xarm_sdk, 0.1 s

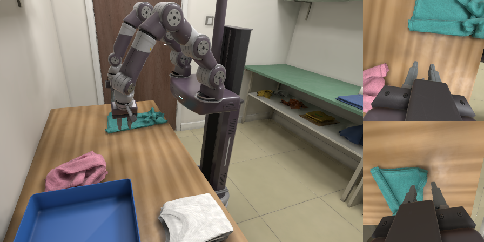R 461 -123 862, 10 9 -99, 5 -99 -9, 40. L 450 190 880, 0 -37 -93, -100 0 0, 30. Base. Camera 537 1023 1326, -34 -82 -45, -93 36 5
right.set_servo_cartesian([460.7, -122.6, 862.4, -175.0, -6.1, 2.6])
right.set_gripper_position(362)
left.set_servo_cartesian([449.7, 189.8, 879.5, 179.8, -21.5, -89.7])
left.set_gripper_position(268)
base.move(0.0, 0.0, 0.0)

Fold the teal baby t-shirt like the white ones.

right.set_servo_cartesian([460.6, -118.9, 858.2, -175.8, -5.1, -5.4])
left.set_servo_cartesian([449.7, 189.6, 879.6, 179.8, -21.5, -89.6])
